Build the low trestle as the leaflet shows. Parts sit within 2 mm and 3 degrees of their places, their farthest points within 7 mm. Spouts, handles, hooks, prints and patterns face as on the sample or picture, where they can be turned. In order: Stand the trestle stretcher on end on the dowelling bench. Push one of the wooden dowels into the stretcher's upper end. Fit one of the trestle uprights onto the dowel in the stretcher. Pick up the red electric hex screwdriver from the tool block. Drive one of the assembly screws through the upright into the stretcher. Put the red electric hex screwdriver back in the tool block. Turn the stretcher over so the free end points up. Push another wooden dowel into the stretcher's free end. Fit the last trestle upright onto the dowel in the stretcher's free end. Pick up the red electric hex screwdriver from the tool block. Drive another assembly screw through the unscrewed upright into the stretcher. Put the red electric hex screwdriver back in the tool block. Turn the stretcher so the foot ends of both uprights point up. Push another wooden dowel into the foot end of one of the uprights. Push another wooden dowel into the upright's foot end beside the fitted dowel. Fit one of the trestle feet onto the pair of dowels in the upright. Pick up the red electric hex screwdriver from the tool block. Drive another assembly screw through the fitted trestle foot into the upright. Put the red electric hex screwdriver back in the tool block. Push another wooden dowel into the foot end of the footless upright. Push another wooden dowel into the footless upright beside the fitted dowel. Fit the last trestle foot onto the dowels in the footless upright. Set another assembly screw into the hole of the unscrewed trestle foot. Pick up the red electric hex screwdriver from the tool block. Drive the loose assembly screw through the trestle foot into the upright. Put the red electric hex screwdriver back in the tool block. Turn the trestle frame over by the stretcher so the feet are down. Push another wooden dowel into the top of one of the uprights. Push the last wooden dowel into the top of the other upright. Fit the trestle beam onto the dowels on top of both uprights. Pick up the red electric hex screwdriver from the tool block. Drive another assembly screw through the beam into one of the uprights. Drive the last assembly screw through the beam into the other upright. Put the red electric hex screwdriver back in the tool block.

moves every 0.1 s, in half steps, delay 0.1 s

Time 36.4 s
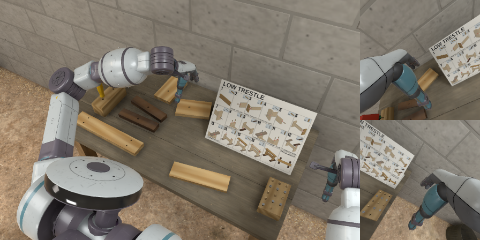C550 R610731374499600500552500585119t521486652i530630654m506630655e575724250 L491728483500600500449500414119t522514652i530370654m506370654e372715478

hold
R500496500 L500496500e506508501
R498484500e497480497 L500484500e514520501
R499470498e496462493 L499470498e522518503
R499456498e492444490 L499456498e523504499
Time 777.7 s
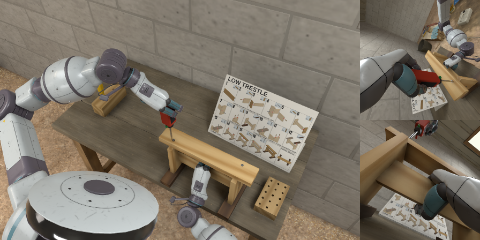C550 R515780427545520587510402518022t522530649i530579650m506565651e563795286 L476702432537585537423506563035t524472653i529416655m505417654e336700433

hold
hold
hold
hold
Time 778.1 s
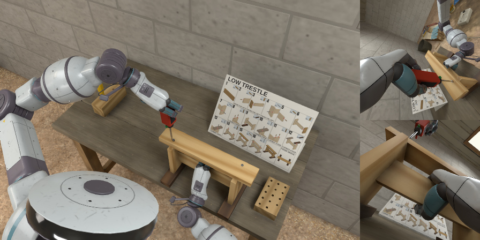C550 R515780427545520587510402518022t522530649i530579650m506565651e563795286 L476702432537585537423506563035t524472653i529416655m505417654e336700433

L500500500
L500496500
L502494500
L502492500
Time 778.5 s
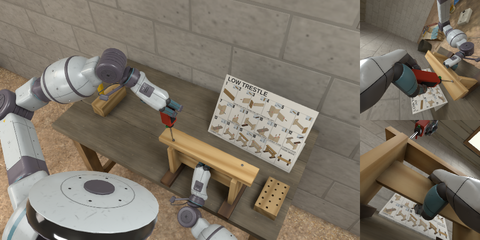C550 R515780427545520587510402518022t522530649i530579650m506565651e563795286 L476702432537585537423506563035t525472653i529416655m506418654e336700434

L502492500
L504496501
Rt502540487i500487498 L504498499
L504498499
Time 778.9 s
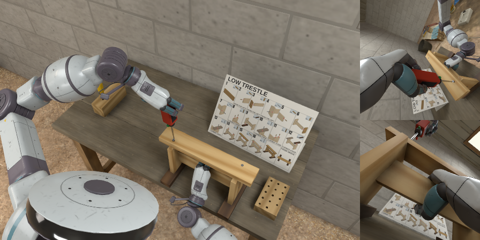C550 R515780427545520587510402518022t522530649i530580651m506565651e563795286 L477701432537585537423506563035t525472653i529416655m506418654e337700434

Le500494500
hold
hold
hold
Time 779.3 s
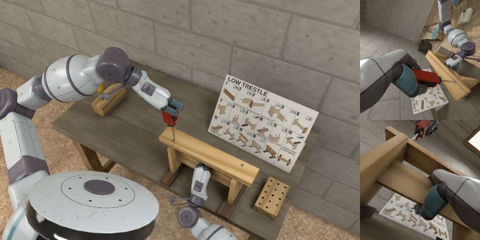C550 R515780427545520587510402517022t522530649i531581651m506566651e563795286 L477701432537585537423506563035t525472653i529416655m506418654e337699434

L500498500
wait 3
L497498497
L495498497
L495498497
Ri499485496 L495498497
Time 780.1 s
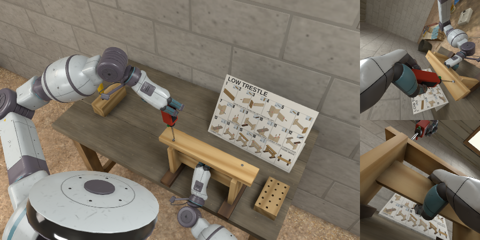C550 R515780427545520587510402517022t522530649i531581651m506566651e563795286 L477701432537585537423506563035t525472653i529416655m506418654e337700434

L497500497
L499502498
hold
hold
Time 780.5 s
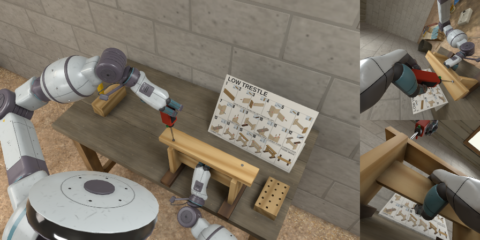C550 R515780427545520587510402517022t522530649i530580651m506566651e563795286 L476702431537585537423506563035t525472653i529416655m506418654e336700433

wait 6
L502500499
Lt502470491m501507498
L500502498
hold
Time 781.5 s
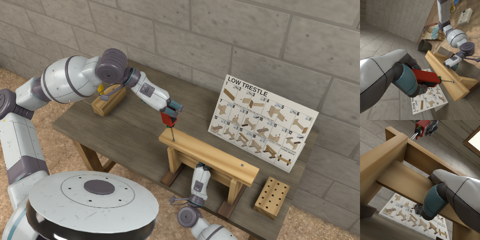C550 R515780427545520587510402518022t522530649i530580651m506565651e563795286 L477702431537585537423506563035t525472653i529416655m506417654e336700433

L498502500
L500504500
L500504498
L500502498
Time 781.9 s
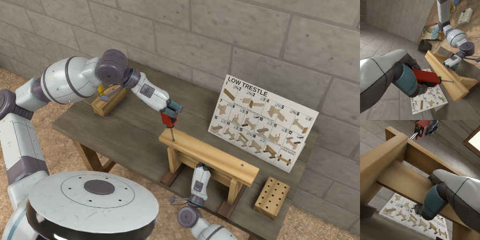C550 R515780427545520587510402518022t522530649i530580651m506565651e563795286 L476703431537585537423506563035t524472653i529415655m506417655e336700433

hold
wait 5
L500508500t504460485i500526491m501512496
L500514500t504457484i500528491
L500514500i499528490m501513495
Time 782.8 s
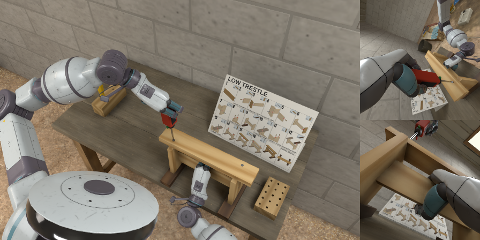C550 R515780427545520587510402517022t522530649i530580651m506565651e563795286 L476703431537585537423506563034t523471653i530415655m506417654e336700433

L500514502t505458484i499529490
L501516502t500461486i500531489m501515494
hold
L502518500
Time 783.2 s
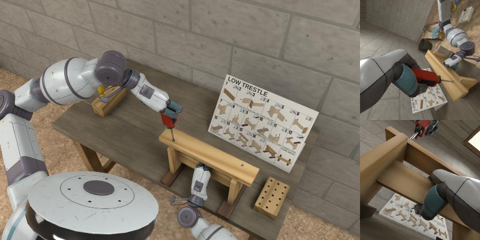C550 R515780427545520587510402517022t522530649i530580651m506565651e563795286 L476703431537585538422506562034t526469652i529414655m505417655e335700433

hold
hold
L504520501
hold
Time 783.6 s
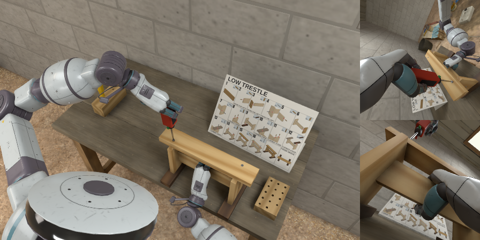C550 R515780427545520587510402517022t522530649i530580651m506565651e563795286 L476703431537585538421506562034t526469652i529413655m505417655e335700433

hold
L502522500498506501500
hold
L503522503
